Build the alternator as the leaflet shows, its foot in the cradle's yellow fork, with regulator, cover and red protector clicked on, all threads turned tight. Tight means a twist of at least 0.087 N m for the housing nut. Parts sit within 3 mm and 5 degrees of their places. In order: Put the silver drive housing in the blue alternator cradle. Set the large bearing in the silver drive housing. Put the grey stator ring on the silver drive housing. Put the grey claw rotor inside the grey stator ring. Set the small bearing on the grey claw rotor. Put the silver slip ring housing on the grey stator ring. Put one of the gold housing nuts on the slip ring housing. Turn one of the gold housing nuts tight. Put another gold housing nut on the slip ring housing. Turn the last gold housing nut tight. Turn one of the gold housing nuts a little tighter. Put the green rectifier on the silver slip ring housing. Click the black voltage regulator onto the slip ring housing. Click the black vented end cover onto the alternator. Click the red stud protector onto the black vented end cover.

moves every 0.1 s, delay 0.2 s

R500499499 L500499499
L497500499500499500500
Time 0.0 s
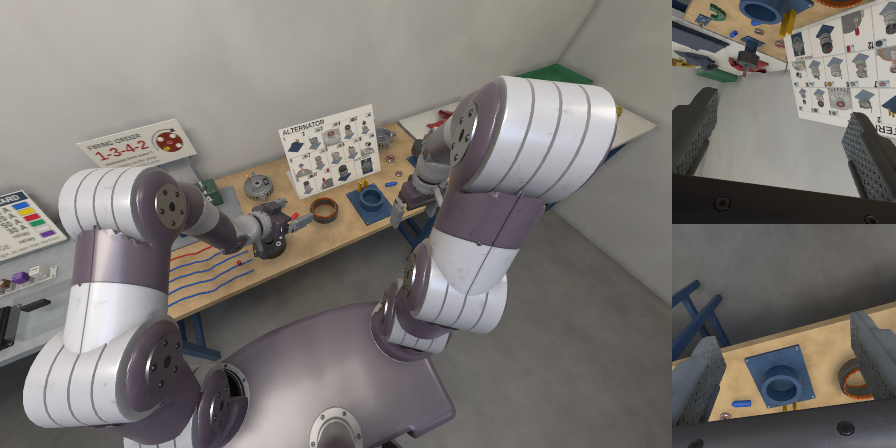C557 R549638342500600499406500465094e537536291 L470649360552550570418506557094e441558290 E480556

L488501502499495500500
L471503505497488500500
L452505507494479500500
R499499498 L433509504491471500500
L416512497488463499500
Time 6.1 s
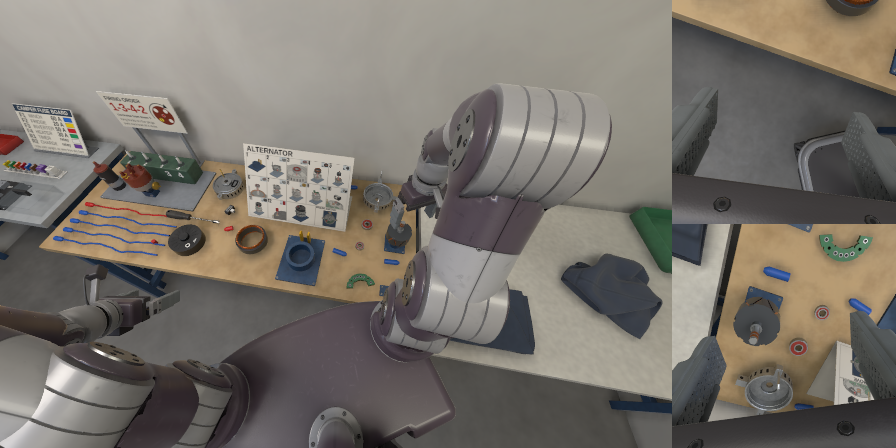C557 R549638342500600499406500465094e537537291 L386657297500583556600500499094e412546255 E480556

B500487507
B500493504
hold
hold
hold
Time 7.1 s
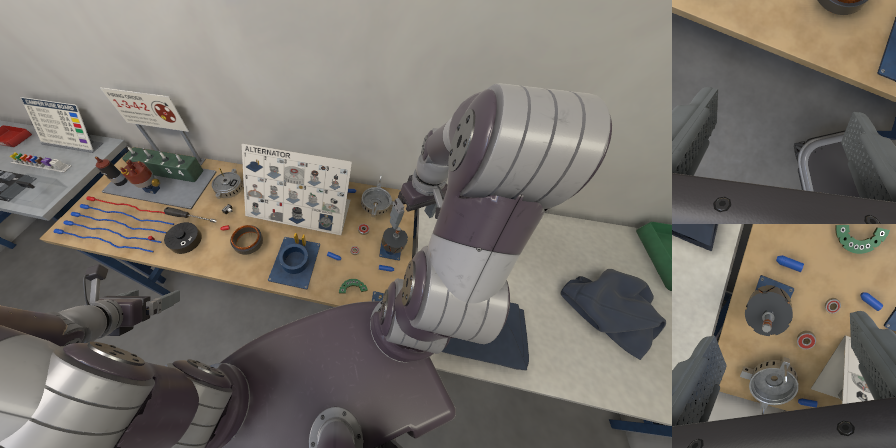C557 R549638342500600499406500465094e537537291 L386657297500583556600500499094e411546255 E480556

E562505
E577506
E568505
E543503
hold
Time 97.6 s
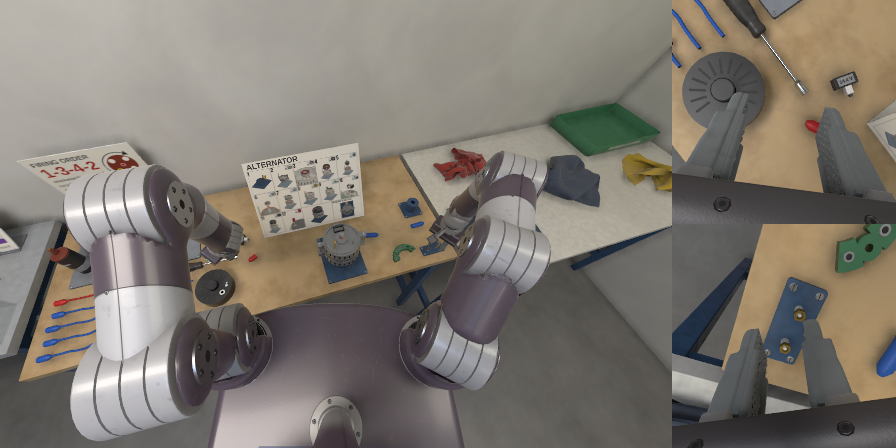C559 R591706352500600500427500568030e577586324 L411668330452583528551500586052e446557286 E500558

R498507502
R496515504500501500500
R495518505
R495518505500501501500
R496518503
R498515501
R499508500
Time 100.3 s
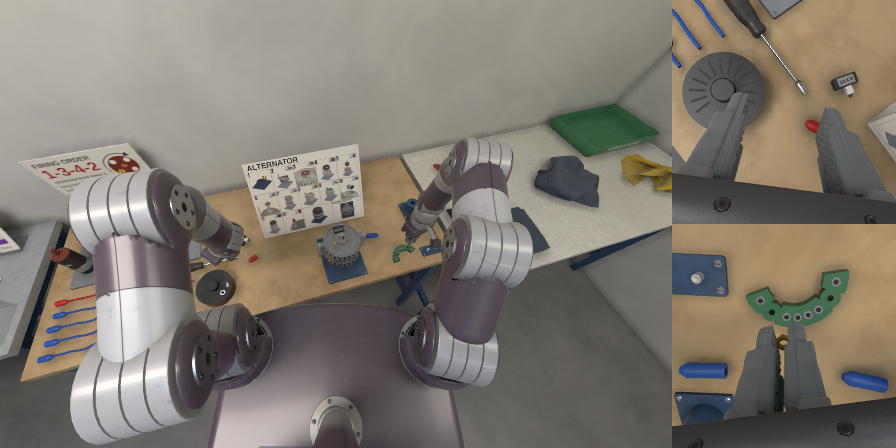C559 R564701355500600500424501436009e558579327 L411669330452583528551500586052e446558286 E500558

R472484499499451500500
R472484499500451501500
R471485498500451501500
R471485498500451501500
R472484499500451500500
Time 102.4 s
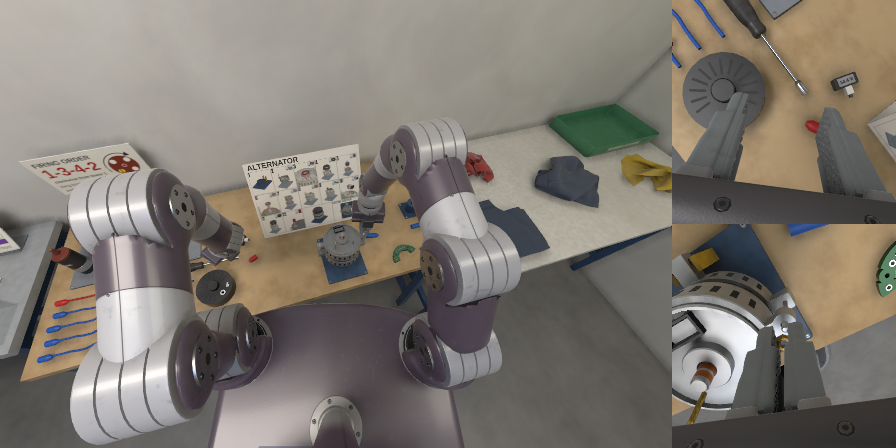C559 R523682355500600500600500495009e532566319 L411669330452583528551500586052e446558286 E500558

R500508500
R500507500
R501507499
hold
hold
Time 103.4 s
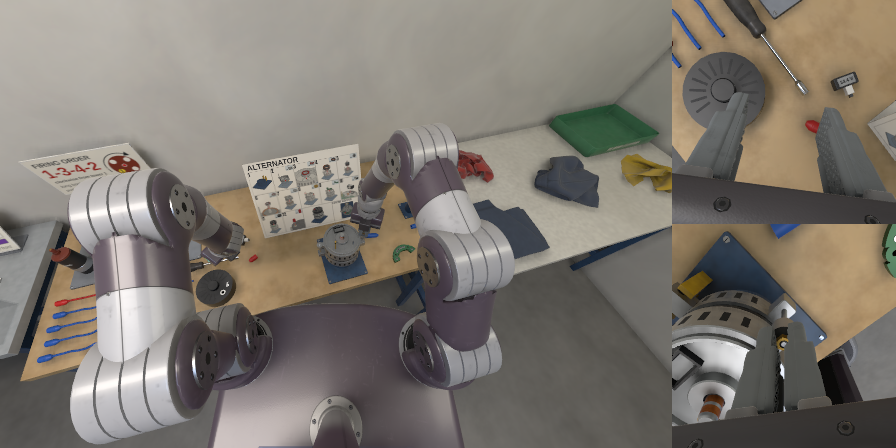C559 R523687355500600500592500462009e532570321 L411669330452583528551500586052e446558286 E500558

R501501498500560501500
R501501498499560501500
R501501498499559501500
R501501498499559500500
R500501497499560500500
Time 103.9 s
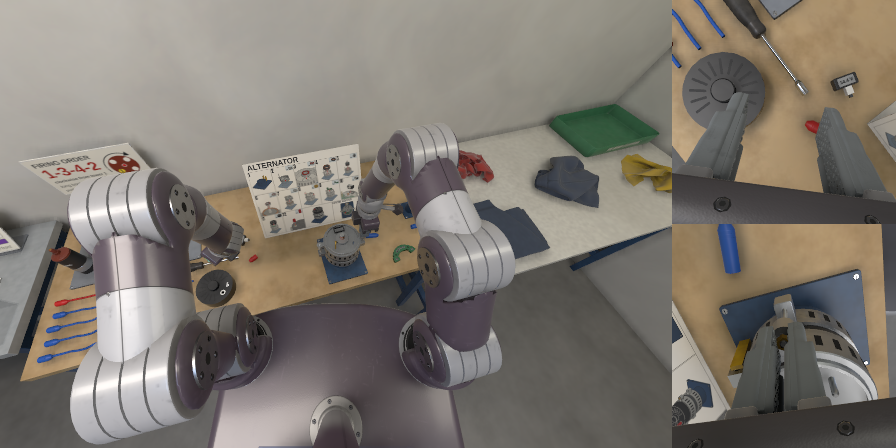C559 R524687355499600500498500400009e532569321 L411669330452583528551500586052e446558286 E500558

R500501497499559500500
R500501497499559501500
R500501497500559501500
R500501497499560501500
R500501497499560501500
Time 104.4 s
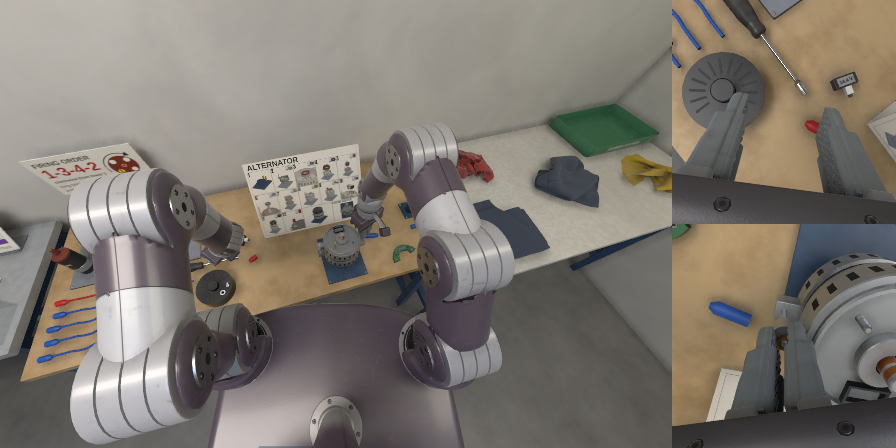C559 R523687355500600500416500446009e531569321 L411669330452583528551500586052e446558286 E500558

R499501497499559501500
R499501497499559501500
R499501497499560501500
R499501497499560501500
R499501498499559501500
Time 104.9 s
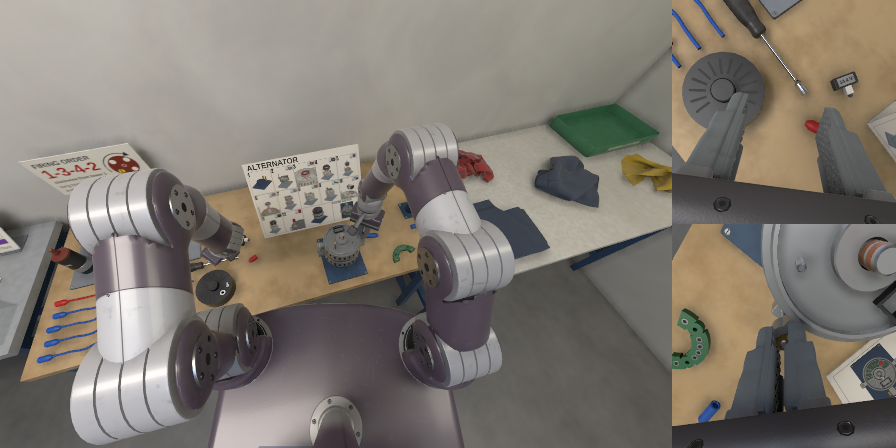C559 R523688355500600501413500549009e531569321 L411669330452583528551500586052e446558286 E500558

R499501498499559501500
R499501498500559501500
R499501498500559501500
R499501498499560501500
R499501499499560500500
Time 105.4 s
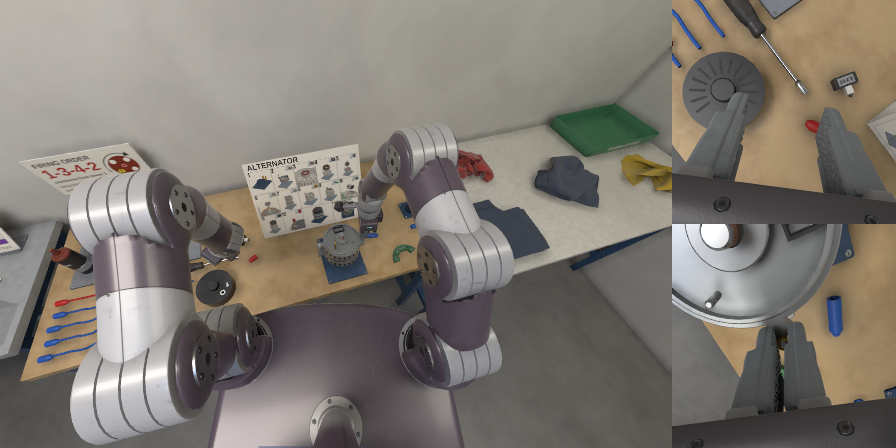C559 R523688355500600500504500600009e531569321 L411669330452583528551500586052e446558286 E500558

R499501499500555500500
R499501499500535500500
R499501499500514501500
hold
hold
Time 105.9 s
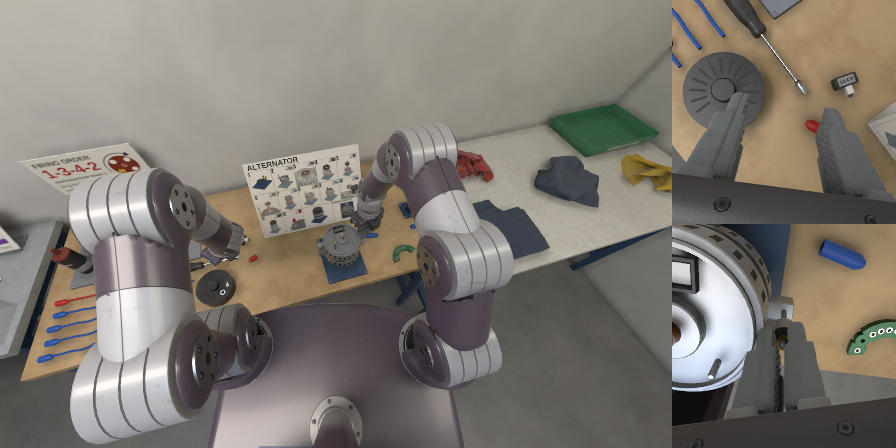C559 R523688355500600500584500554009e531570321 L411669330452583528551500586052e446558286 E500558

R499501499500500500510
R499501499500500500507
R499500498500496500500
R499497498500476500500
R499493498500454500500
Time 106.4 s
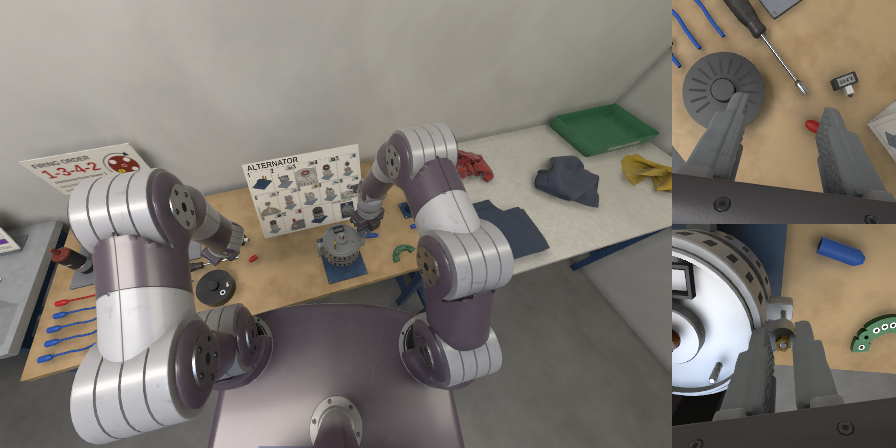C559 R523688355500600500585500553016e531570321 L411669330452583528551500586052e446558286 E500558

R499493496500443500500
R499495496500440500500
R500497498500440500500
R500499500500441500500
R501500500500442500500
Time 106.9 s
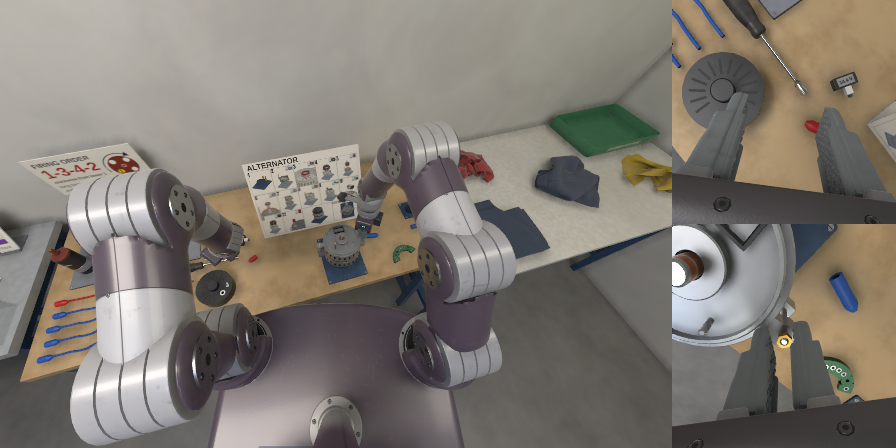C559 R523686354500600500511500599016e532568320 L411669330452583528551500586052e446558286 E500558

R501500499500442500500
R500499499500441500500
R500499498500441500500
R500499498500441500500
R501499499500441500500
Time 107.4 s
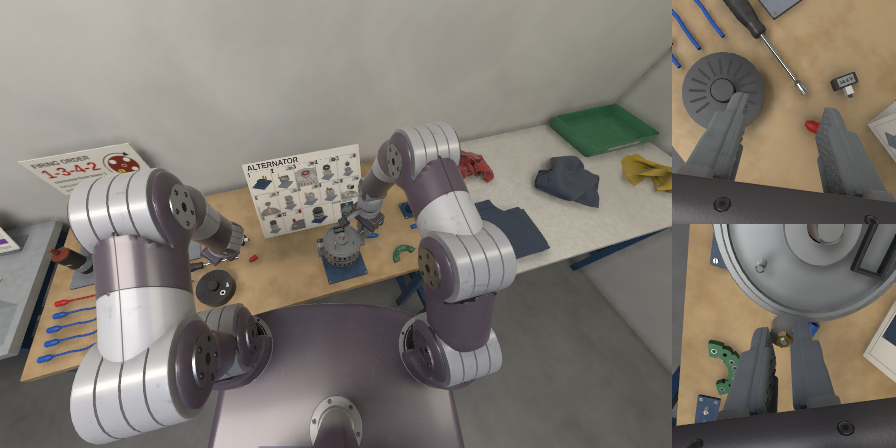C559 R523686354500600500424500565016e532568320 L411669330452583528551500586052e446558286 E500558

R501499500500441500500
R501500499501442500500
R500500499501442500500
R500499499500441500500
R501499499500441499500
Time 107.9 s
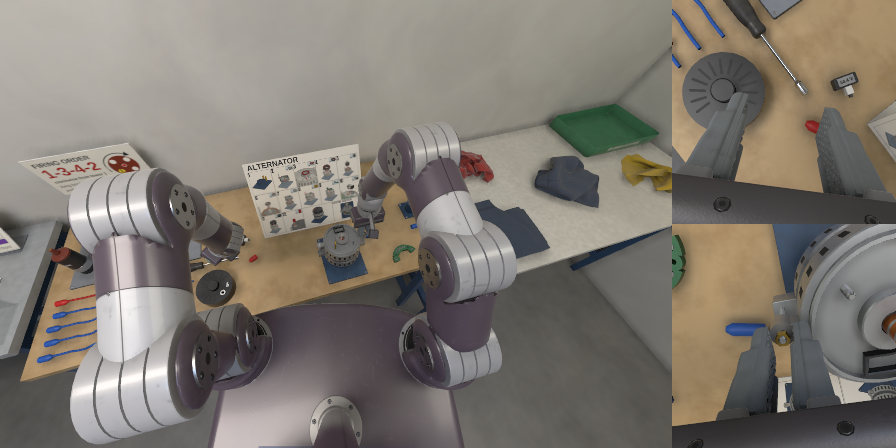C559 R523686354499600500412500453016e532568320 L411669330452583528551500586052e446558286 E500558

R501499499501441500500
R500499499501441500500
R501499499501442500500
R501499500501442500500
R501499501500441500500
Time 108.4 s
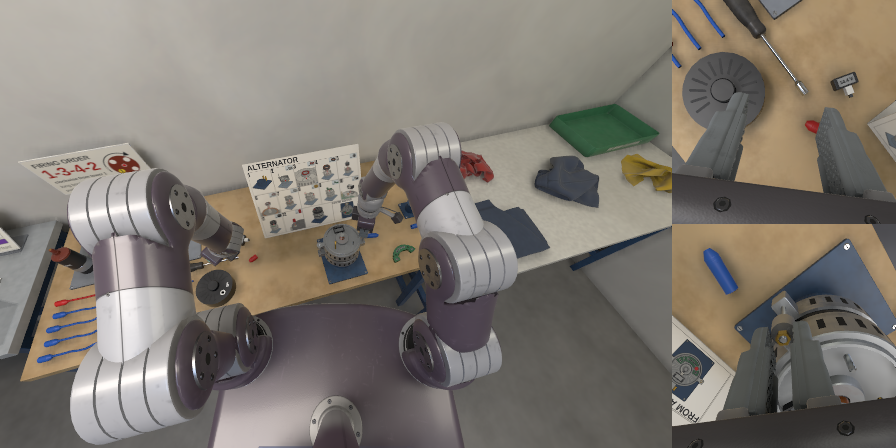C559 R523686354500600500491500400016e532569320 L411669330452583528551500586052e446558286 E500558

R502499501500441499500
R502500501501445500500
R501503500501466500500
R501505499501488500500
R501503499500498500500
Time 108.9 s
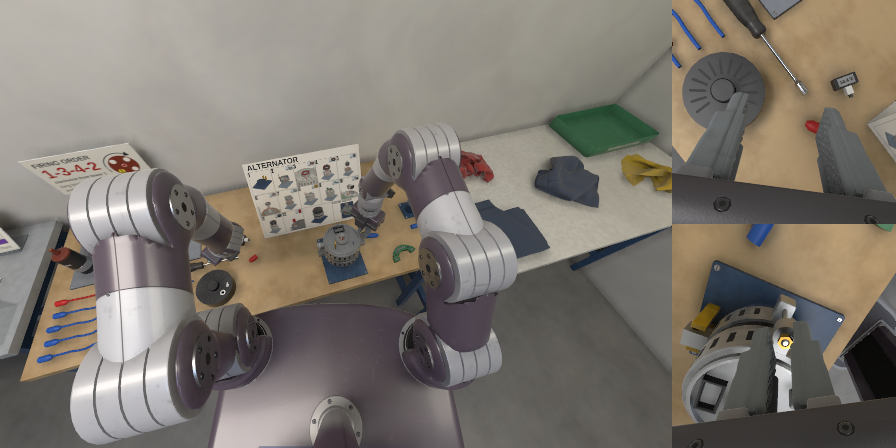C559 R524686355500600500583500444016e532569320 L411669330452583528551500586052e446558286 E500558

R500501499500500500496
R499500498
R499499496
R499499496
R499499498500500500488
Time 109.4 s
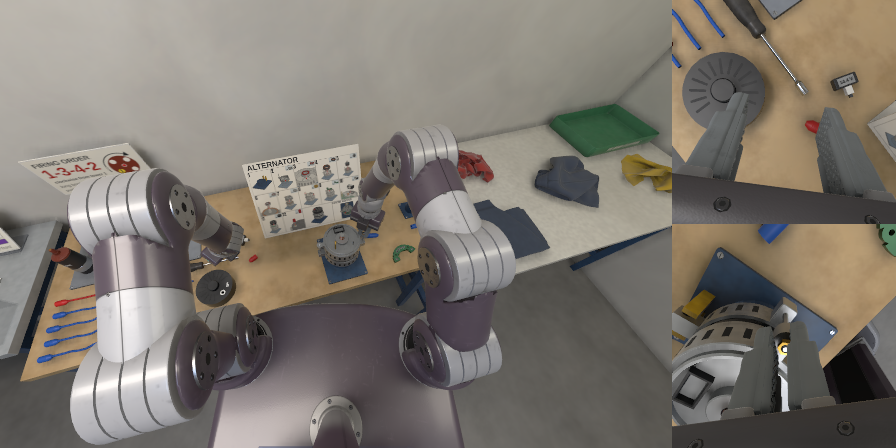C559 R524688355500600500589500454012e532570321 L411669330452583528551500586052e446558286 E500558

hold
R500499499500504500500
R500499499500524501500
R500499499500546501500
R500499499500557500500
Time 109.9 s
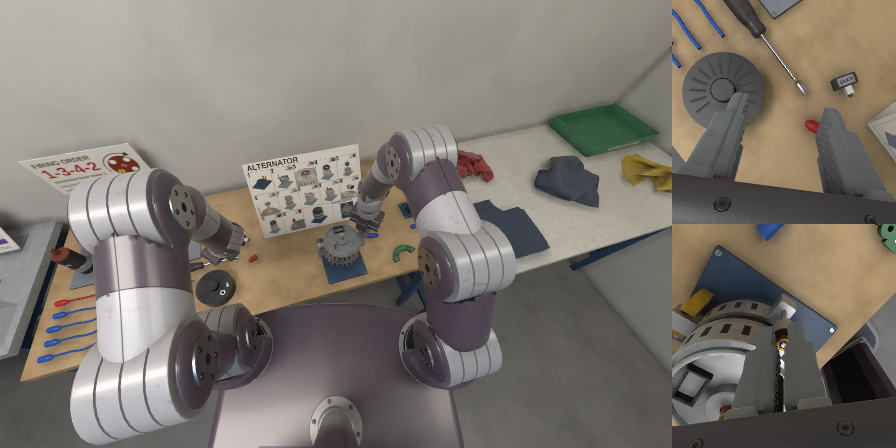C559 R523688354500600500587500452009e531570320 L411669330452583528551500586052e446558286 E500558

R500499499500558500500
R500499499500559501500
R500499499500559501500
R500499498499559501500
R500499498499558501500
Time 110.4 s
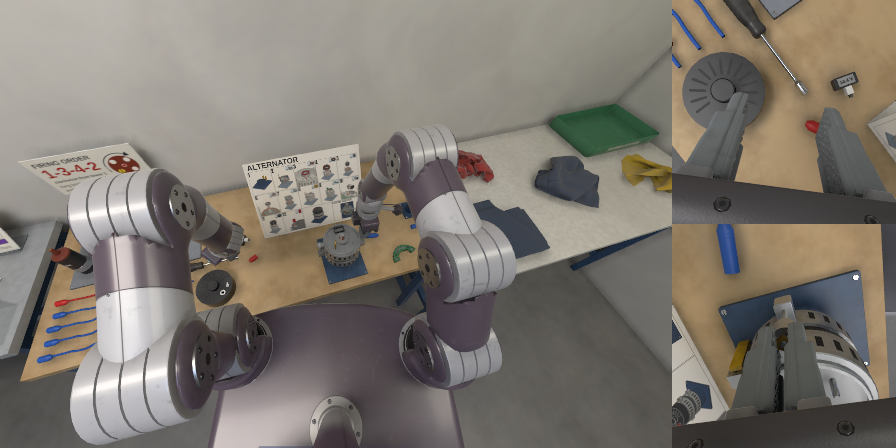C559 R523688354500600500497500400009e531570320 L411669330452583528551500586052e446558286 E500558

R500499498499558500500
R500499498499559500500
R500499498500559500500
R500499498500559501500
R500499498500558501500
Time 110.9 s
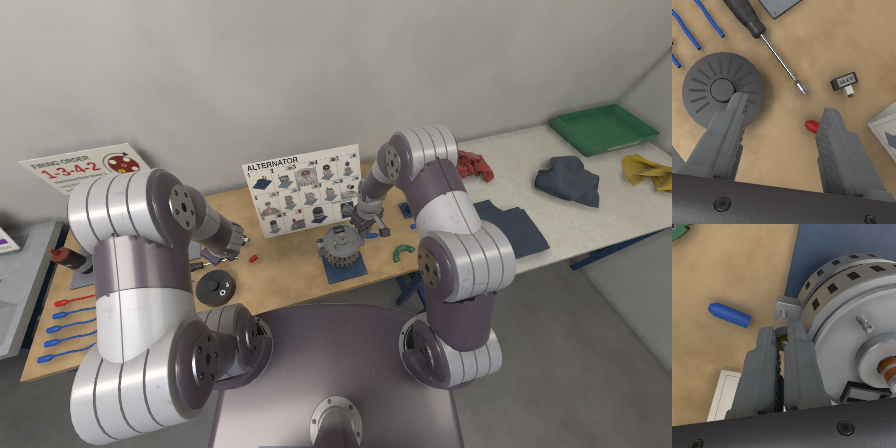C559 R523688354500600500410500456009e531570320 L411669330452583528551500586052e446558286 E500558

R500499498499558501500
R500499498499559501500
R499499498499559500500
R499499498500559500500
R499499498500559501500
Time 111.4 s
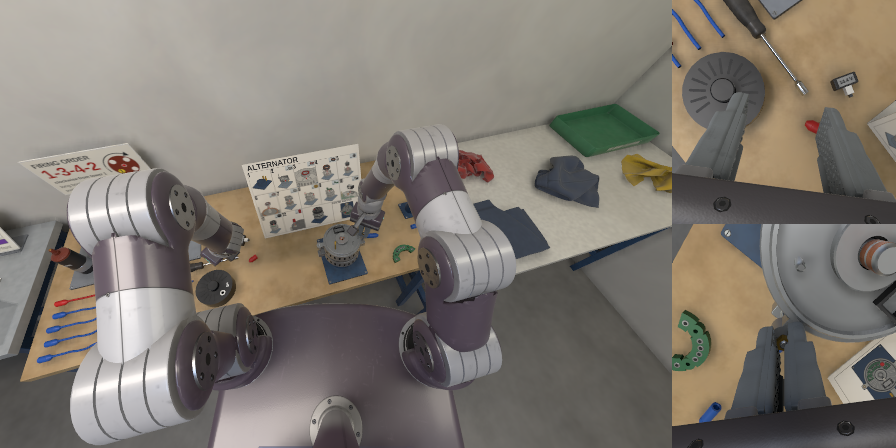C559 R524688354500600500420500559009e531570320 L411669330452583528551500586052e446558286 E500558

R499499498500559501500
R499499498500559501500
R499499498500558501500
R499499498499558501500
R499499499499559500500
